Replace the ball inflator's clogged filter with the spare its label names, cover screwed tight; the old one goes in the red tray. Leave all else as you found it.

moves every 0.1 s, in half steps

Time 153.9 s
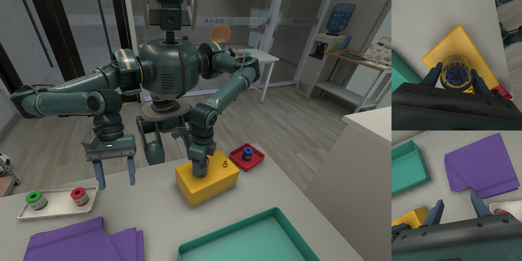C537 R453605328510590458403500478063e380572377 L510625362500600500537500593061e552556422

hold
hold
hold
hold
L500500500500508500500
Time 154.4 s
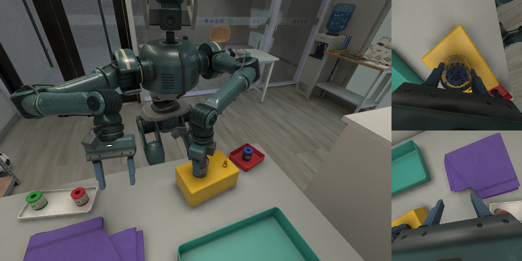C537 R453605328510590458403500478063e380572377 L510625362500600500537500593058e552556422

L500500500500524500500
L500500500500552500500
L500500500500586500500
L500500500500606500500
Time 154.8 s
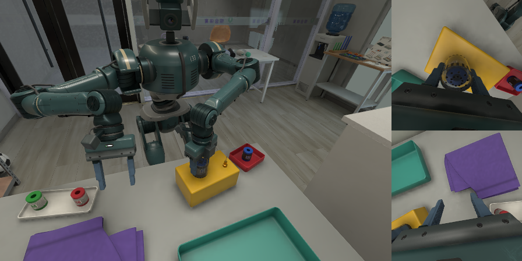C537 R453605328510590458403500478063e380572377 L510625362500600500575500567058e553557422

L500500500500614500500
L500500500502616500500
L500500500502616500500
L500500500502616500500
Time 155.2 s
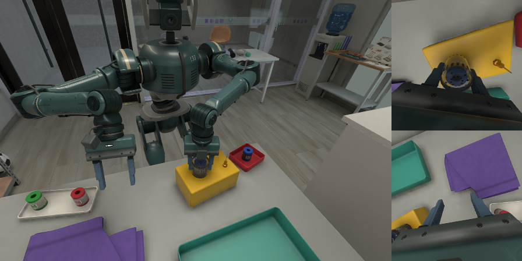C537 R453605328510590458403500478063e380572377 L510625362500600499599500489058e553560422

L500500500502616500500
L500500500502614498500
L500500500502616498500
L500500500502616498500
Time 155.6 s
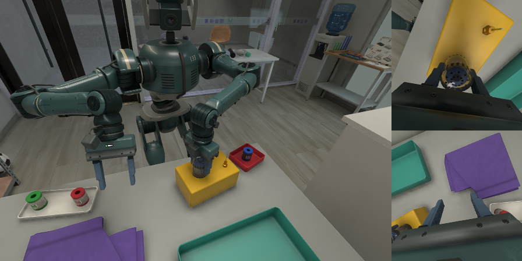C537 R454605328510590458403500478063e380572377 L510625362499600499560500420058e554562423

L500500500502618498500
L500500500502618498500
L500500500502618498500
L500500500502618496500
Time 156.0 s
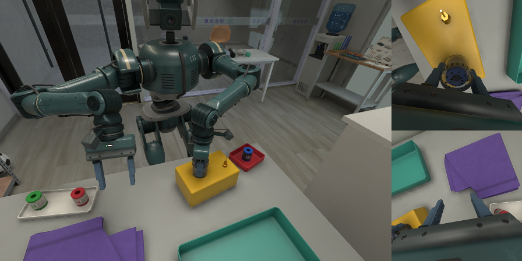C537 R453605328510590458403500478063e380572377 L510625362499600499480499402058e555563423

L500500500502616496500
L500500500502598496500
L500500500500564496500
L500500500500540496500
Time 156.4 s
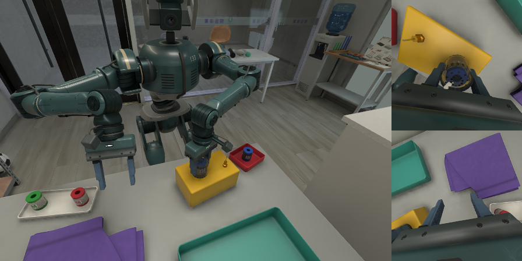C537 R453605328510590458403500478063e380572377 L510625362499600500428499430058e555564422

L500500500500530496500
L500500500500528496500
L500500500500528496500
L500500500500528496500
